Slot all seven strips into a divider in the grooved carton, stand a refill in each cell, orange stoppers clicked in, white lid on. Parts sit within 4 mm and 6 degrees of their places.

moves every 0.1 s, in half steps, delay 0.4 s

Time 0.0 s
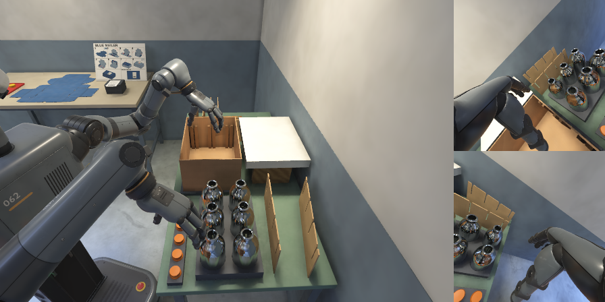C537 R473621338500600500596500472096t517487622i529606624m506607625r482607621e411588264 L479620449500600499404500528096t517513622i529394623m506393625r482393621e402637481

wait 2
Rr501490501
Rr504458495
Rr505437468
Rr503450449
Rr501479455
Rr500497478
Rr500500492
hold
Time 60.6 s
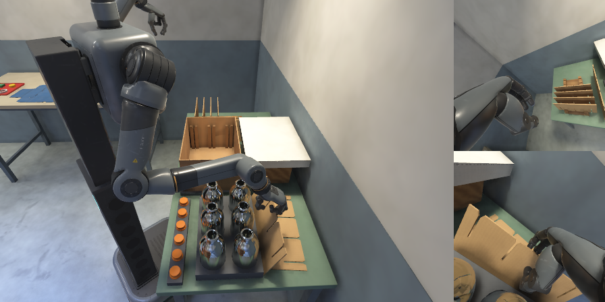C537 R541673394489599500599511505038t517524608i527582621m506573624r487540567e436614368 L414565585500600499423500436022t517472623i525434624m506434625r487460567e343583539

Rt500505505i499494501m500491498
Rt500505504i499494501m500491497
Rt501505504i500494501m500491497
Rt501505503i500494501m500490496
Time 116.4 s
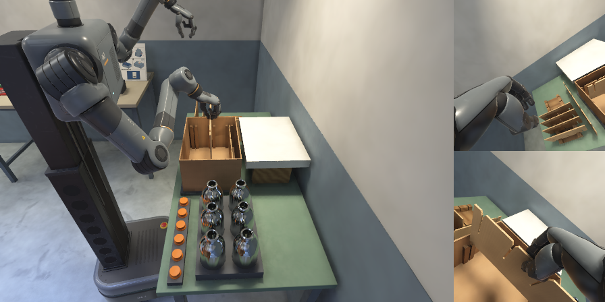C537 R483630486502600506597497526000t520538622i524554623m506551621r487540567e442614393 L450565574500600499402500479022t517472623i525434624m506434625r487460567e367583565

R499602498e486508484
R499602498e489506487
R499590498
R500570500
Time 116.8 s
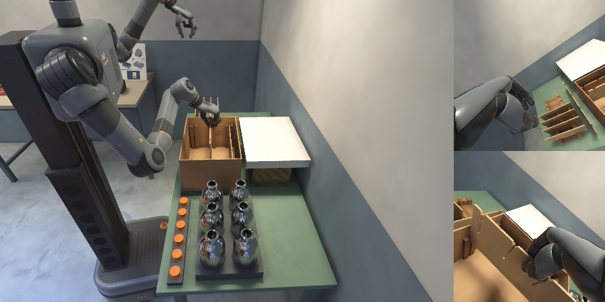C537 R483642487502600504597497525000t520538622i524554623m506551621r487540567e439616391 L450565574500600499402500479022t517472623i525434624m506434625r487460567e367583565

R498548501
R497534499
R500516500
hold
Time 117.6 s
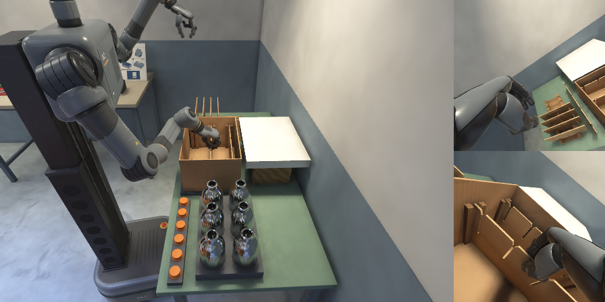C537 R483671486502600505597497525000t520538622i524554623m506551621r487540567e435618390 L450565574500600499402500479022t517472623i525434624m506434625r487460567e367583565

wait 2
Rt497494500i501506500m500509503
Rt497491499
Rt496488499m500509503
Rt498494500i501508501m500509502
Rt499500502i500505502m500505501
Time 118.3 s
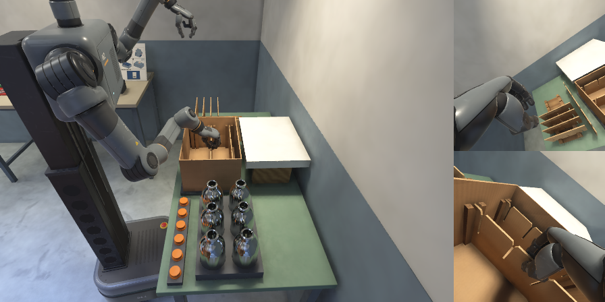C537 R483671486502600505597497525000t520537622i524554623m506551621r487540567e435618390 L450565573500600499402500479022t517472623i525434624m506434625r487460567e367583565

Rt500504502i500502502m500502500
Ri500499501
Rm500499500
hold
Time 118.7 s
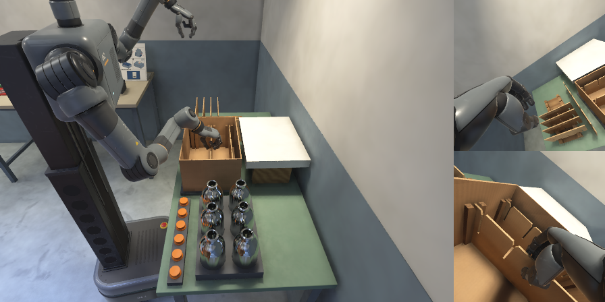C537 R483671486502600505597497525019t516527622i525563623m506563625r487540567e435618390 L450565574500600499402500479022t517472623i525434624m506434625r487460567e367583565

hold
R499482498
R500460500
R500438500498500501500e515492499
R500422500496500501500e520490503
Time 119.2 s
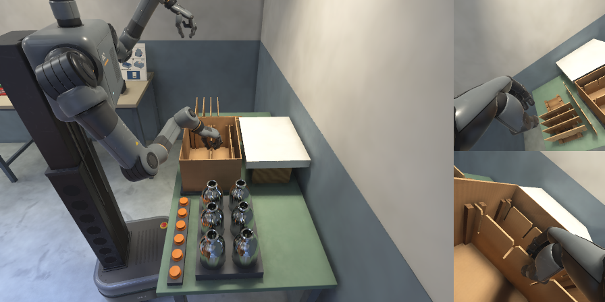C537 R483671486502600505597497525016t516531623i525563625m506563625r487540567e435618390 L450565574500600499402500479022t517472623i525434624m506434625r487460567e367583565

R502416499494500502500
R503420501494500502500
R501438502494500502500
R501458502
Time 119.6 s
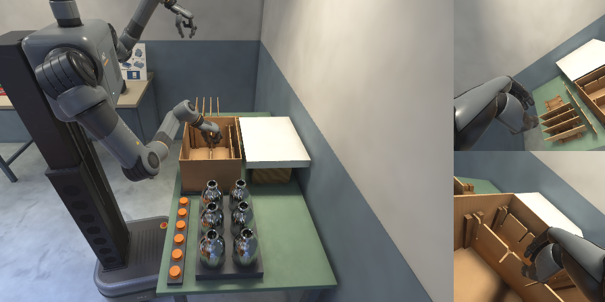C537 R483661486502600504597497525016t516531623i525563625m506563625r487540567e436618390 L450565574500600499402500479022t517472623i525434624m506434625r487460567e367583565

R498480501
hold
hold
hold
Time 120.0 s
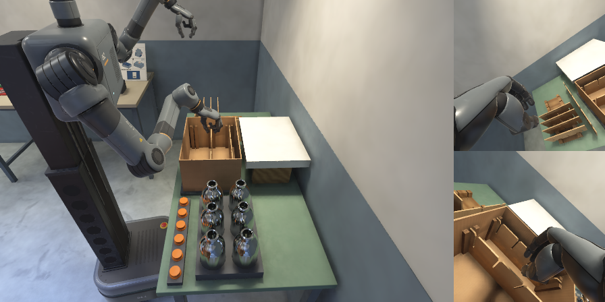C537 R483646486500600500597499525016t516531623i525563625m506563625r487540567e439616392 L450565574500600499402500479022t517472623i525434624m506434625r487460567e367583565

Rt500498501i500502501
Rt500489502i501512502m500507501
Rt500474502i502526502m500521503
Rt501467499i503536498m500530502
Rt501468496m500530499
Ri501515497m500524497
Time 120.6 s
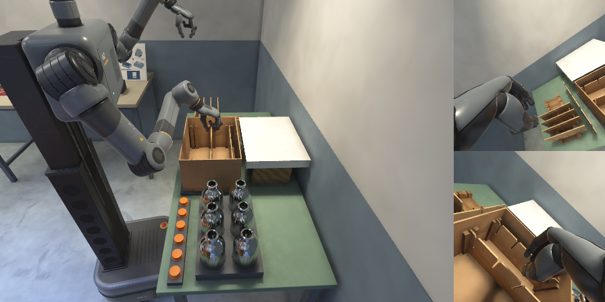C537 R483644486500600500597500525016t516531624i525564625m506563625r487540567e440616393 L450565573500600499402500479022t517472623i525434624m506434625r487460567e367583565

Ri501507498
hold
hold
Rt500499500
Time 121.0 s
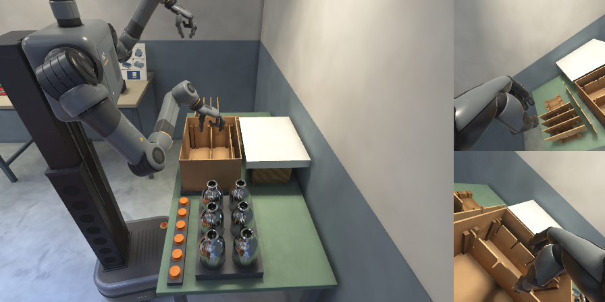C537 R483644486500600500597500525082t517498624i528599625m506593627r487540567e440616393 L450565574500600499402500479022t517472623i525434624m506434625r487460567e367583565

hold
hold
hold
R504496482t500504502i499491502m500496500 L506514494500510500500e487496498
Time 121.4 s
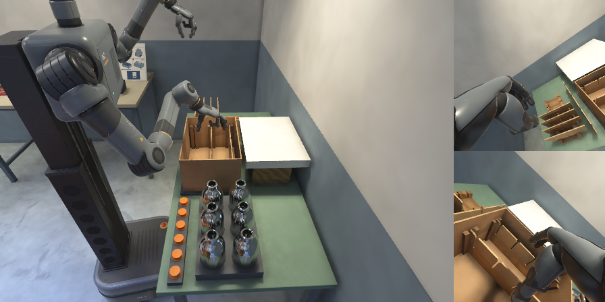C537 R483644486500600500597500525096t517488622i529606623m506607625r487540567e440616393 L450565574500600499402500479022t517472623i525434624m506434625r487460567e367583565

R511492460500504500500t500510502i499485502m500490500 L515532488500520500500e476494498
R517490435500508500500t500510502i499485501m500488500 L525552481500532500500e483506493
R521486414500510500500t500512501i499489500m500488500 L531568474500544500500
R527482397498512501500t500511500i500497500m500489500e488494424 L538580470500552500500
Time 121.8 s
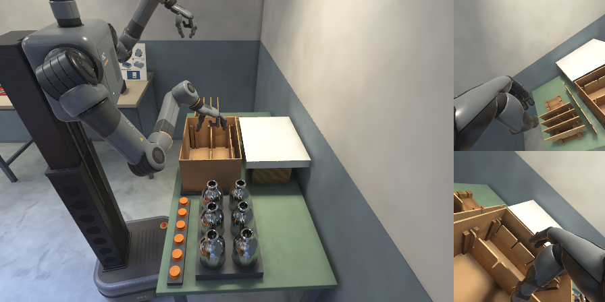C537 R483644486500600500597500525096t517487622i529606623m506607625r487540567e440616393 L451565573500600499402500480022t517472623i525434624m506434625r487460567e367583565

R530482388498514501500t500509500i500497500m500495500e486488418 L544588468500556500500
R531482383500514500500t500503500m500496500e479486416 L544590468500558500500
R529480384500514500500i500500499m500499500e472484419 L542590468499560498500
R529480384498514501500t500508500i500497500m500495499r500500498e471478423 L542592468499560498500
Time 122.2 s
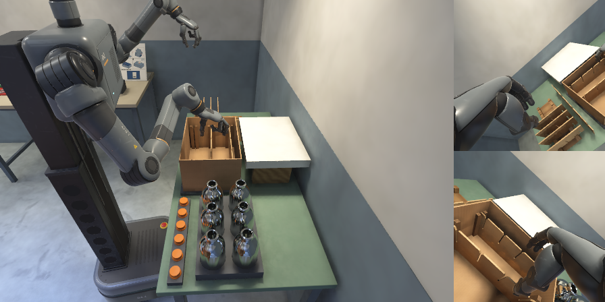C537 R487641471500600501598500519073t517501624i527588625m506592625r487540567e438616383 L456578569499600499400499507022t517472623i525434624m506434625r487460567e363584564

R531480383498514501500t500499500i500499500m500499500r500501500 L544592468499558498500
R531480383498514501500t500505500i500496501m500496500r500500499 L544594468502558499500
R529480384498514501500t500498499i500501500m500501500r500500501 L544594468502558499500
R531480383497514499500e463466437 L544602468502558499500
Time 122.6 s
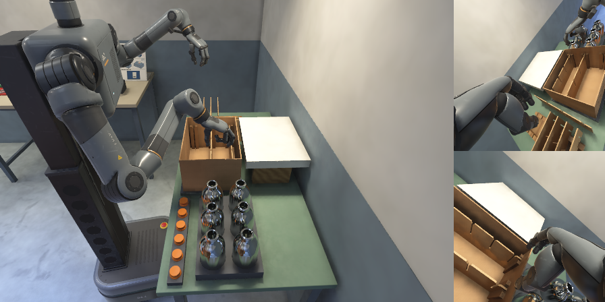C537 R494637445500600501600500509064t517506624i527587624m506587625r487540567e433613364 L466597562499600499413500550022t517472623i525434624m506434625r487460567e367588563

R531480383499514498500m500502500e464462440 L542606468504558501500
R530480381500514500500e462462447 L540612469506556500500
R529480384498514501500e463464456 L539612472506552500500
R528480382498516501500 L535606473507546502500
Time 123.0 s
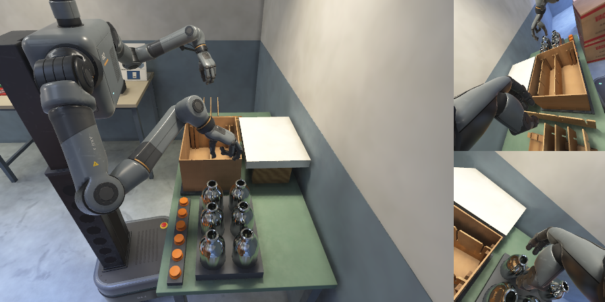C537 R500633420500600500600500498059t517509624i527585625m506585624r487540566e425607349 L475618555499600500443499582022t517472623i525434624m506434625r487460567e378590562

R528482386498514501500 L528590477509538501500
R527482395499512498500 L518568485508528499500
R522484412499512498500 L512542492504516499500
R514488436 L505520496502508499500
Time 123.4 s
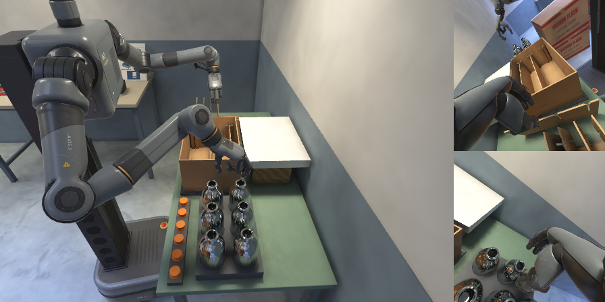C537 R507628394500600500599500488062t517508623i527586625m506586624r487540567e417599338 L483643548499600504480496598022t517472623i525434624m506434625r487460567e394594558

R509492459498506501500 L500506500502502499500
R506496481
R502498495
L500500500
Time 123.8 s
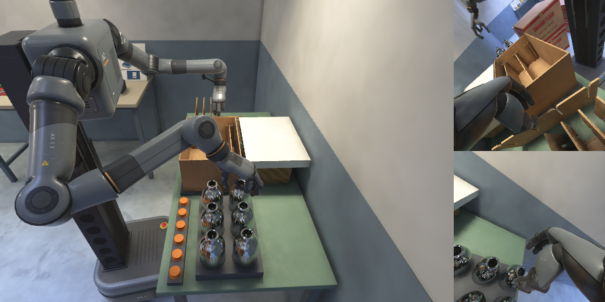C537 R512625373500600500598500479062t517508623i527586625m506586624r487540567e410594333 L487656545499600508498492600022t517472623i525434624m506434625r487460567e404596554

hold
L500502500t500498500i500501500m500503500
L502516499t500496500i500503500m500505500
L504534501t500496500i500503500m500505500
L503550503t500496500i500504500m500505500
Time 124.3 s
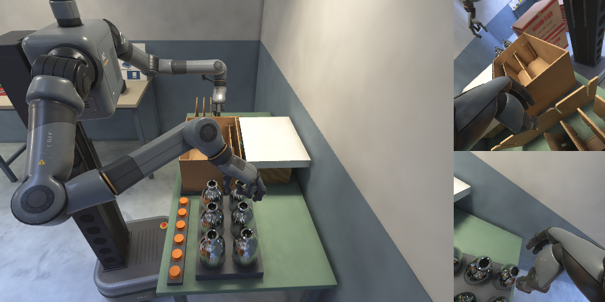C537 R513624370500600500597500477062t517508623i527586625m506586624r487540567e410594332 L487656545500600509498491600022t517472623i525434624m506434625r487460567e405596553

L503556503500502500500t500497500i500504500m500505500
L502550499t500497500i500504500m500505500
L500534500t500497500i500504500m500505500
L497518499499500498500t500497500i500504500m500505500
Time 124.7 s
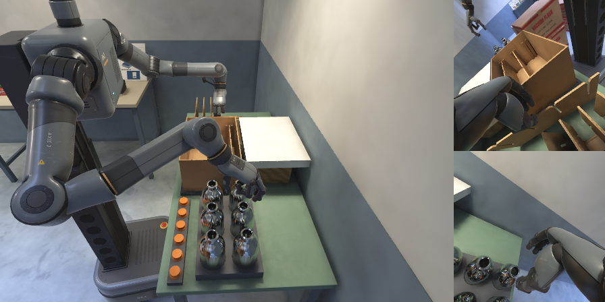C537 R513624370500600500597500477062t517508623i527586625m506586624r487540567e410594332 L488661546500600509498491600014t517469623i525437624m506439625r487460567e406597552

L498506501t500496500i500504500m500505500
Lt500501500i500504500m500501499
Li500504500m500500499
L500498500t500493498i500502499m500504498
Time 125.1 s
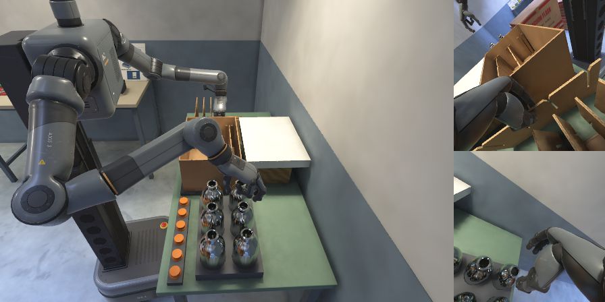C537 R513624370500600500597500477062t517508623i527586625m506586624r487540567e410594332 L488671546500600509499491600005t517465623i524442624m506445625r487460567e409599549

L500484494t502481494i500506497m500510496r500500497
L500466489t503472489i499511495m500514493
L499442492498500501500t503473488i499514494m500514492r500500497
L499422496496500501500i499515493m500514492r500500497
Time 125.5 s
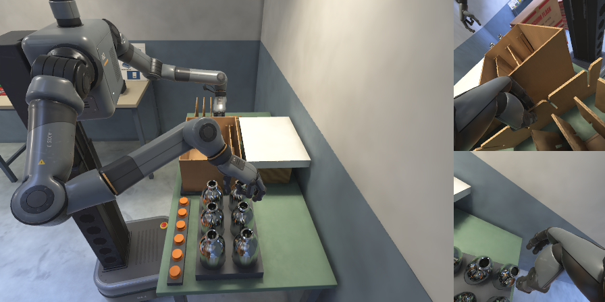C537 R513624370500600500597500477062t517508623i527586625m506586624r487540567e410594332 L488671546500600508499492600003t517466624i524447625m506446624r487460567e408599549

L500408500492500501500r500500497
R500500500 L501402502489500500500r500500497
L499402503489500500500r500500497
L498402501492500501500
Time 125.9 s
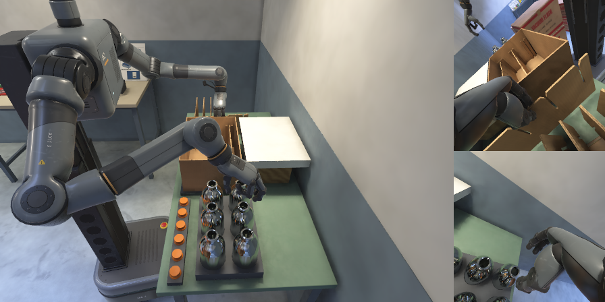C537 R513624370500600500597500477062t517508623i527586625m506586624r487540567e410594332 L488662544500600508499492600000t517461623i524446624m506448624r487460563e406598551

L500400500r500499498
L500404500
L500410500e504460524
L500420500m500515492r500499499e505456526
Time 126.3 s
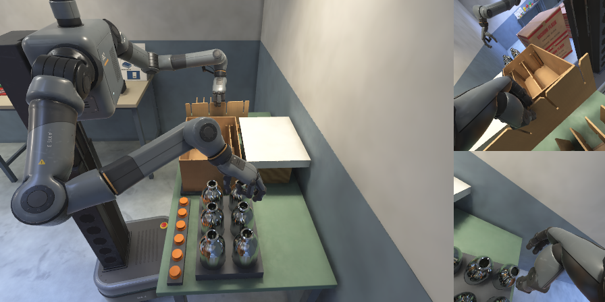C537 R513624370500600500597500477062t517508623i527586625m506586624r487540567e410594332 L488641544501600501499499600000t517461623i524446624m506448624r487460559e405594555

L500440500e506468517
L500462500e502476512
L500482500e501484508
L500494500
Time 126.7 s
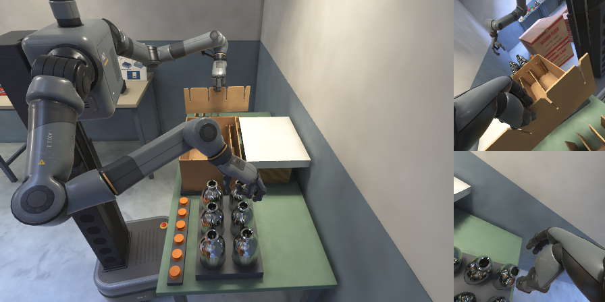C537 R513624369500600500597500477062t517508623i527586625m506586624r487540567e410594332 L488620544500600500499500600000t517461623i524446624m506448624r487459558e405587560

hold
hold
R500496500e499490496 L500496500
R500486500e499480496 L500486500e500486500
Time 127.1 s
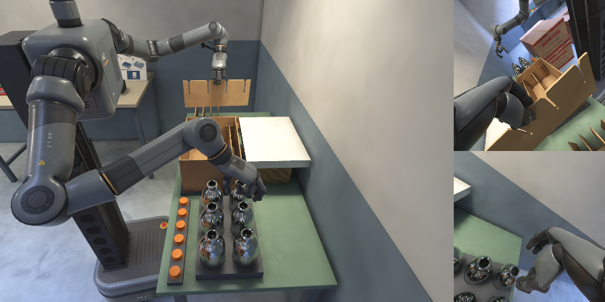C537 R513624370500600500597500477062t517508623i527586625m506586624r487540567e410594332 L488613544500600500499500600000t517462623i524446624m506449625r487458557e406582563

R500472500e497470499 L498472501e500472500
R500460500e498460501 L498460501e500460500
R498448501e499454498 L500450500e500454500
R497448499e501454497 L500448500e503454501
R499450498e501456497 L500450500e501456502
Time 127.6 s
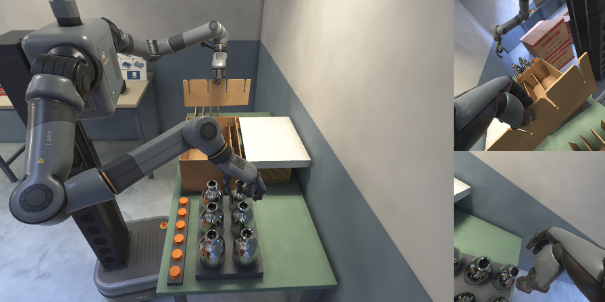C537 R513623370500600500597500477062t517508623i527586625m506586624r487540567e410592331 L488612544500600500499500600000t517462623i524446624m506449625r487458557e406580563

R500462500e500460500 L500460500e500460500
R500460500e500460500 L500460500e500460500
R500460500e498460501 L500460500e500460500
R500458500e500460500 L498456501e500458500
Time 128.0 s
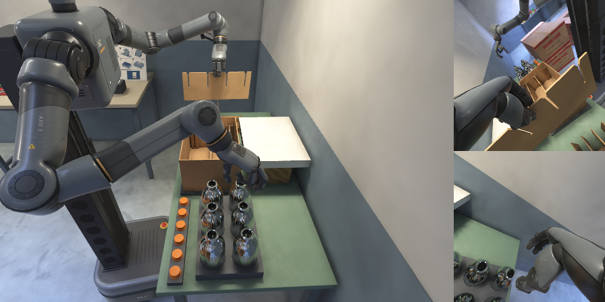C537 R513612370500600500597500477062t517508623i527586625m506586624r487540567e410582331 L488602544500600500499500600000t517462623i524446624m506449625r487458557e406571563

R500462500e498460501 L498460501e500460500
R500462500e498460501 L500462500e500460500
R500466500e496460501 L500466500m500515490r500499499e500460500
R500476500e496468501 L500476500e497468499
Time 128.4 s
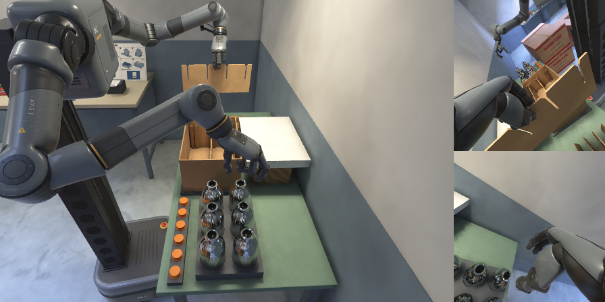C537 R513603370500600500597500477062t517508623i527586625m506586624r487540567e410573331 L488593544500600500499500600000t517462623i524446624m506449625r487458557e406562563

Re496484499
hold
hold
hold
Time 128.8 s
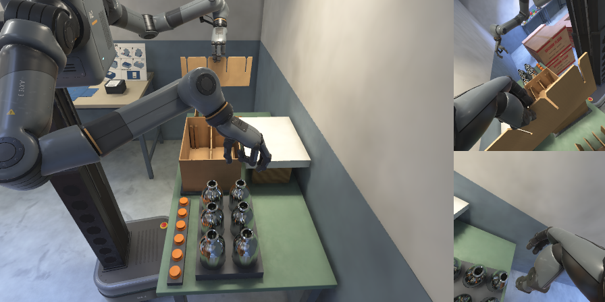C537 R513595370500600500597500477062t517508623i527586625m506586624r487540567e410565331 L488584544500600500499500600000t517462623i524446624m506449625r486458557e406553563

hold
L493504487500492500500
L489512474500482500500
L479520459500470500500
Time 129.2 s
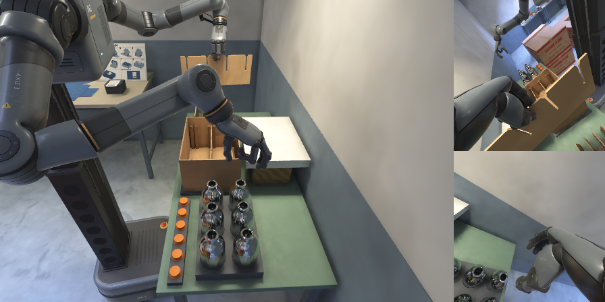C537 R513594370500600500597500477062t517508623i527586625m506586624r487540567e410563331 L488583544500600500499500600000t517462623i524446624m506449624r486457556e406551563

L472526444500460500500
L468534433500452500500
L465536425499448498500
L464538422499446498500
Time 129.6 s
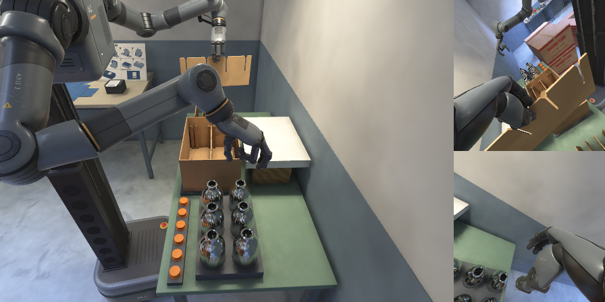C537 R513594370500600500597500477062t517508623i527586625m506586624r487540567e410563331 L487585541500600500493500600000t517462623i524446624m506449624r486457556e403553563

L464538422499446498500
L464538422499446498500
L464538422499444498500
L465538423500444500500e449550457
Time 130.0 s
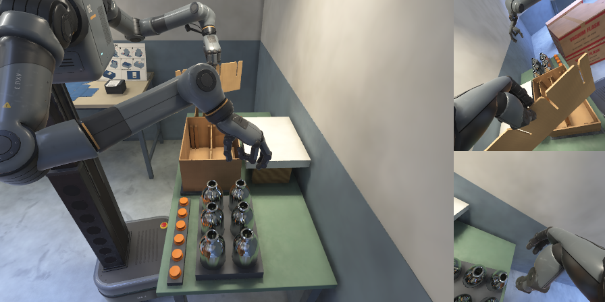C537 R513594370500600500597500477062t517508623i527586625m506586624r487540567e410563331 L480592528500600500459500591000t517462623i524446624m506449624r486457556e388559563

L465538423498446501500e456562441
L465538423499446498500
L465538425499446498500
L468534433500450500500
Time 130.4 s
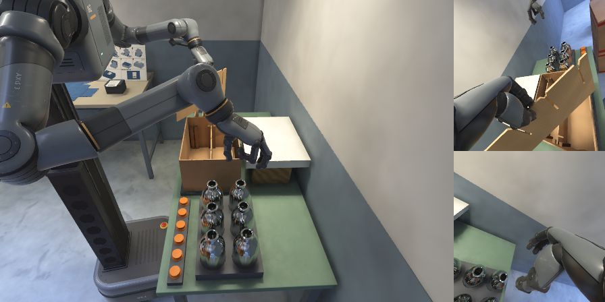C537 R513594370500600500597500477062t517508623i527586625m506586624r487540567e410563331 L472600511500600501426500567000t517462623i524446624m506449624r486457556e373565559

L474528443502458499500
L482522460502470499500
L489514474500482500500
L494508489500492500500
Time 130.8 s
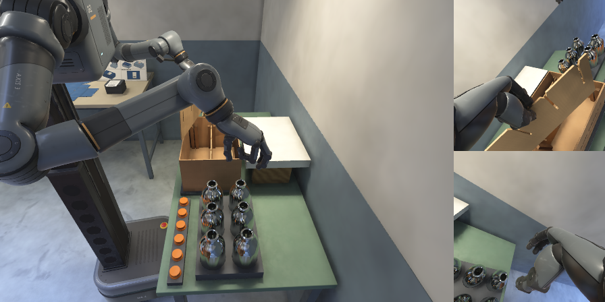C537 R513594370500600500597500477062t517508623i527586625m506586624r487540567e410563331 L465608494500600499405501532000t517462623i524446624m506449624r486457556e364578544

hold
hold
hold
L501500497502506499500
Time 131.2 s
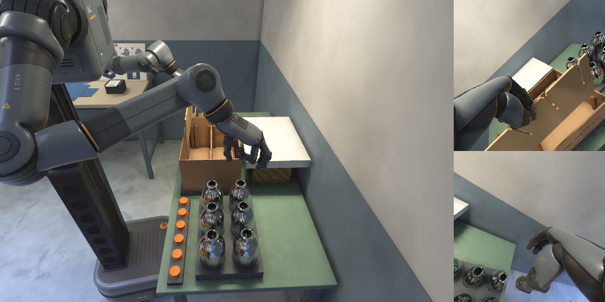C537 R513594369500600500597500477062t517508623i527586625m506586624r487540567e410563331 L460613485501600500400501509000t517462623i524446624m506449624r486457556e360585532

L501502496501512497500
L501506496500518494500
L499512496502522493500
L499532498501518496500
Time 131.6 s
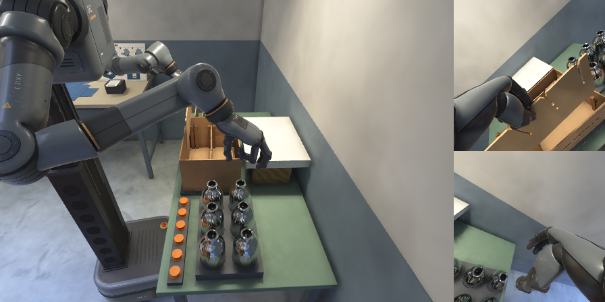C537 R513594370500600500597500477062t517508623i527586625m506586624r487540567e410563331 L460613484501600500400501508000t517462623i524446624m506449624r486457556e360585531

L499550498499506496500
L496554499499492498500
L493546498500482500500
L493532498500482500500
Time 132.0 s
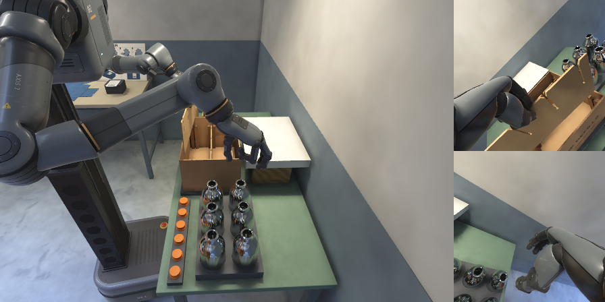C537 R513594369500600500597500477062t517508623i527586625m506586624r487540567e410563331 L460615483504600501402504520000t517462623i524446624m506449624r486457556e359583535

L493520498500486500500
hold
L501502502
hold
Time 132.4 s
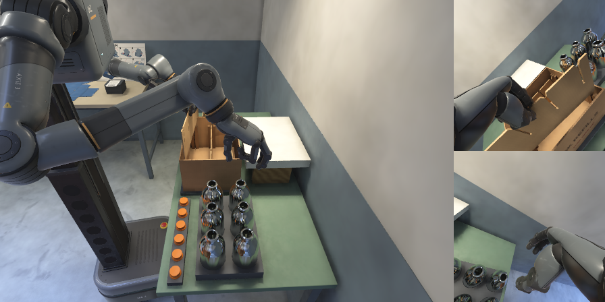C537 R513594370500600500597500477062t517508623i527586625m506586624r487540567e410563331 L459625483505600500402505517000t517462623i524446624m506449624r486457556e355583532

hold
L500516500501500497500
L500532500
L498544501
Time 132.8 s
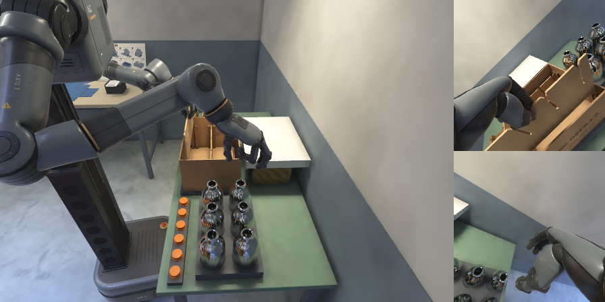C537 R513594370500600500597500477062t517508623i527586625m506586624r487540567e410563331 L459628483505600501401505511000t517462623i524446624m506449624r486457556e353584528

L500550500501498502500
L503562501500498511500
L504574501499500522500
L506576500498500530500
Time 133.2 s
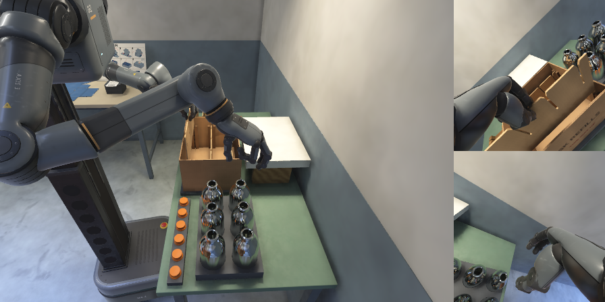C537 R513594370500600500597500477062t517508623i527586625m506586624r487540567e410563331 L459631483506600501401506511000t517462623i524446624m506449624r486457556e353584528

L506576500497500535500
L506574500498500537500i499513494m500515491
L506572500497500535500e569514497
L504562499499500526500
